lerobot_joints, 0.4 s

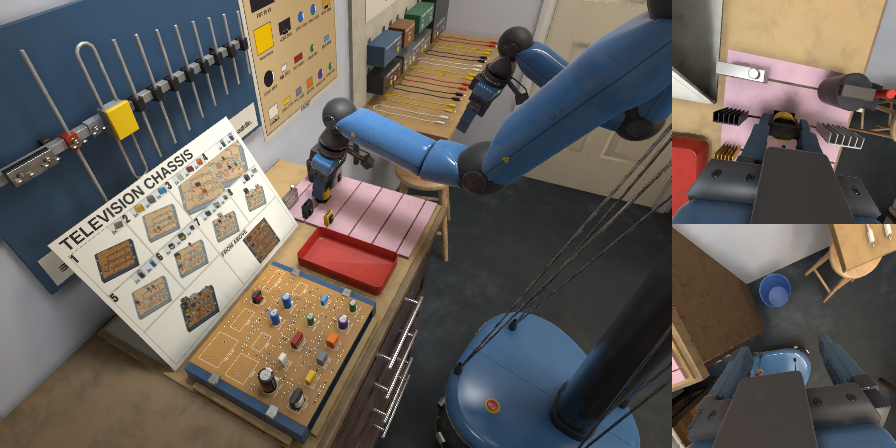R joints -10 -3 122 -3 -102 9, 456 -159 117, 30 0 -96, 0 -100 0, 94. L joints 3 24 74 -2 -83 9, 639 258 53, 26 5 -96, 21 -98 0, 40. Torso joints 811. Base. Camera 64 842 707, 49 -53 -69, -76 -64 -4
{"right_j1.pos": -10.3, "right_j2.pos": -3.0, "right_j3.pos": 121.5, "right_j4.pos": -3.0, "right_j5.pos": -101.6, "right_j6.pos": 9.0, "right_grip.pos": 100, "left_j1.pos": 3.4, "left_j2.pos": 24.3, "left_j3.pos": 74.0, "left_j4.pos": -2.2, "left_j5.pos": -83.2, "left_j6.pos": 8.6, "left_grip.pos": 42, "t1.pos": 811.0, "forward.pos": 0.0, "left.pos": 0.0, "turn_left.pos": 0.0}

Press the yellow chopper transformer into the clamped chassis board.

{"right_j1.pos": -10.3, "right_j2.pos": -3.0, "right_j3.pos": 121.6, "right_j4.pos": -3.0, "right_j5.pos": -101.6, "right_j6.pos": 9.0, "right_grip.pos": 100, "left_j1.pos": 4.8, "left_j2.pos": 24.1, "left_j3.pos": 81.7, "left_j4.pos": -1.9, "left_j5.pos": -90.7, "left_j6.pos": 7.0, "left_grip.pos": 32, "t1.pos": 811.0, "forward.pos": 0.0, "left.pos": 0.0, "turn_left.pos": 0.0}
